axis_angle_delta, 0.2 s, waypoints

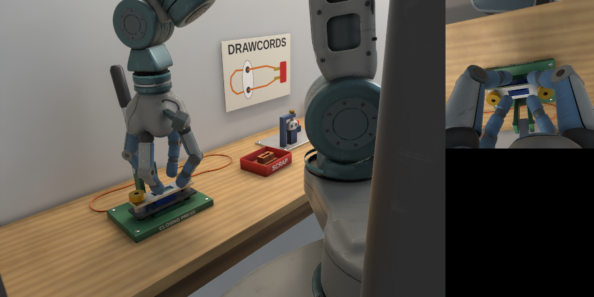R 417 125 946, 7 0 -100, 68 73 4, 40, tips 0 -30 158, 29 0 157, 0 29 157, -30 0 157. Camera -115 283 1197, 83 -44 -35, -49 -87 -7

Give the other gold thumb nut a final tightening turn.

position: 1.0 -2.6 0.0; rotation: -0.04 0.01 1.00 29.5; gripper: 4.0; thumb: 0.0 -0.1 -0.1; index: 0.0 0.0 -0.1; middle: 0.0 0.0 0.0; ring: 0.0 0.0 0.0
